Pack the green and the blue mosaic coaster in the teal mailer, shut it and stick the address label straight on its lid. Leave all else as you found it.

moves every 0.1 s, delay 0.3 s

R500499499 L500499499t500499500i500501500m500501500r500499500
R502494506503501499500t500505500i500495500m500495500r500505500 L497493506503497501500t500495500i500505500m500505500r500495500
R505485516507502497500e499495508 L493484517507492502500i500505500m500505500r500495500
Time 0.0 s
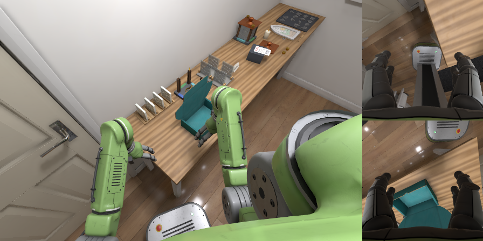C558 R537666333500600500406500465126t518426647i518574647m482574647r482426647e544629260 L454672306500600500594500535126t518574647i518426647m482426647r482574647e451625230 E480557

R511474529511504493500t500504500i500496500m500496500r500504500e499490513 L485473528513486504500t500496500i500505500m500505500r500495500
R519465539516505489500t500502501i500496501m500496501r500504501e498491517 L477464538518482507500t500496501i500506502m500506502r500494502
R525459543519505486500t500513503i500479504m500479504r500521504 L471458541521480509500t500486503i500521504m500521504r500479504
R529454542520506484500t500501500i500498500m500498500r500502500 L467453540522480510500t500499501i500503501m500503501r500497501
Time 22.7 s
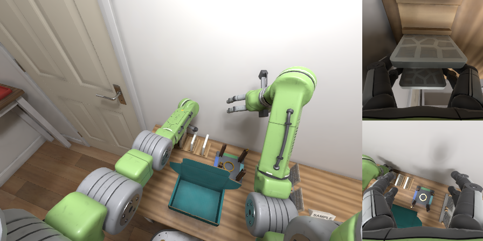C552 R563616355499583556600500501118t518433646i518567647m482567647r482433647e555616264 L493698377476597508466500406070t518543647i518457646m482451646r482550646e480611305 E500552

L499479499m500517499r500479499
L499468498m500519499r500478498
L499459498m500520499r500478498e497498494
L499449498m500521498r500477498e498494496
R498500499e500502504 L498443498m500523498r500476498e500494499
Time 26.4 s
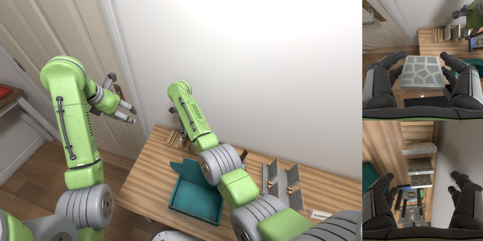C552 R514670367524597500534491594118t518433646i518567647m482567647r482433647e529614296 L446618348516591537592500460070t518543647i518457646m482451646r482548646e448609265 E500552

R500534500496500501500i500488500m500488500r500512500
R500536499496500501500t500504500i500488500m500488500r500512500
R501535499497500500500t500504500i500489500m500489500r500511500
R501531499t500505500i500495500m500499500r500500499
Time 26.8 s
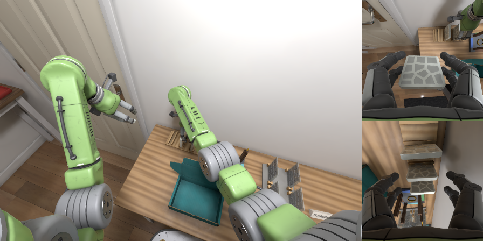C552 R514683368524597494534497594092t518446647i518554647m482554647r482446647e528615299 L446618348516591537592500460070t518543647i518457646m482451646r482548646e448609265 E500552

R501527499t500508500i500496500m500501500r500499500
R501515498t500499500i500496500m500495500r500505500
R501504499t500508500i500480498m500478499r500522499
Rt500520498i500465492m500461494r500539494
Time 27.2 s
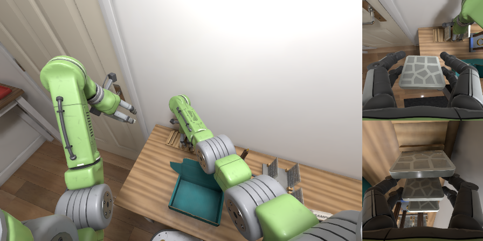C552 R514697368525596491534500594076t518452647i518545647m482551646r482449646e527613304 L446618348516591537592500460070t518543647i518457646m482451646r482548646e448609265 E500552

Rt500530495i500457485m500449487r500551487
Rt500496500i500517502m500494500r500507500
Rm500493500r500508501
Rm500492500r500509500
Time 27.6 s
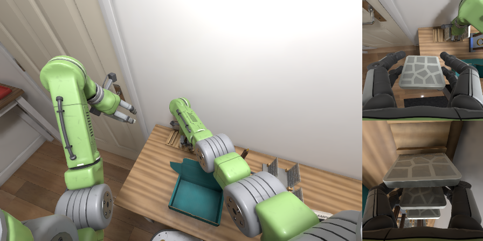C552 R514698368524597492534499594023t518472645i518512640m482548646r482451646e526614304 L446618348516591537592500460070t518543647i518457646m482451646r482548646e448609265 E500552

Rm500490500r500511500
Rm500488500r500513500
Rm500487500r500514500
Rm500486500r500516500
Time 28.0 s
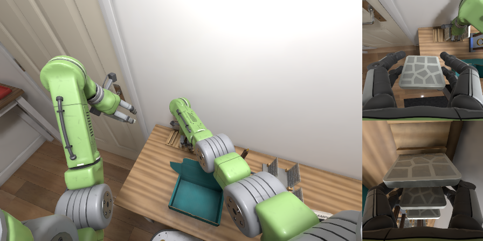C552 R514698368524597492534500594066t518458646i518540647m482550646r482450646e527614304 L446618348516591537592500460070t518543647i518457646m482451646r482548646e448609265 E500552

Rm500485500r500517500
R501498498m500483500r500518500
R501489498m500482499r500519499
R500479499m500481499r500520499
R501468499502500500500m500479499r500521499 L501498498
R501459498503500500500m500478499r500522499
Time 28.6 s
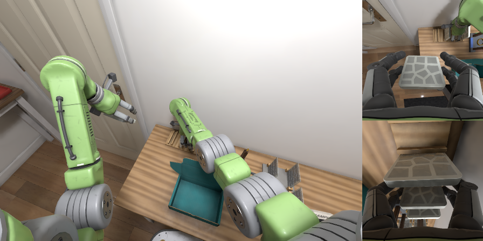C552 R514696367524597492534500594069t518457646i518543647m482550646r482451646e527614303 L446618348516592537592500460070t518543647i518457646m482451646r482548646e448609265 E500552

R501452497505500500500m500477498r500523498e503500488
R501448497506500500500m500475498r500524498e503500488
R503447497507502500500m500474498r500525498
R505448497508504500500m500473497r500526497
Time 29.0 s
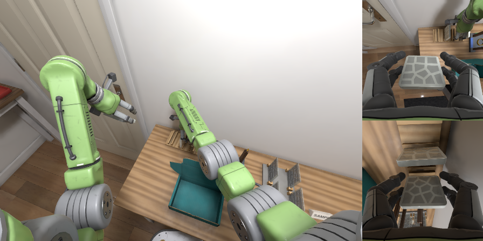C552 R514683368524597495534496594069t518457646i518543647m482550647r482451647e528615299 L446618348516592537592500460070t518543647i518457646m482451646r482548646e448609265 E500552

R511453495508509501500m500472497r500527497
R518458492509515502500m500471497r500528497
R525465489510521503500m500470496r500529496
R529470487511525505500m500469496r500530496
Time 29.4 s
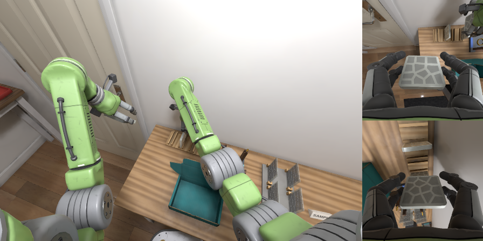C552 R517659367522597507541484590069t518457646i518543647m482549646r482451647e531614292 L446619348516592537592500460070t518543647i518457646m482451646r482548646e448610265 E500552

R532473486512528505500m500468495r500531496
R534474485512530506500m500467495r500533495
R534475485511530507500m500466495
R533475486511529507500m500465494r500535494
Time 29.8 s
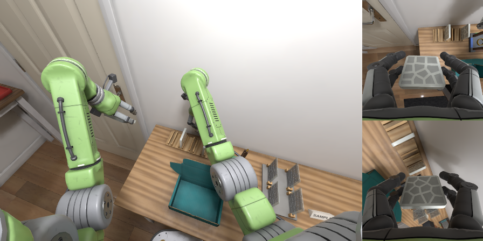C552 R528646362520597516570474567069t518457646i518543647m482549646r482451647e538613283 L446619348516592537592500460070t518543647i518457646m482451646r482548646e448610265 E500552

R533475486511529507500m500464494r500536494e514497484
R533475485511529508500m500463494e513499486
R533475485510529510500m500462493r500538493e513499487
R533475485510528510500m500461493e512499488
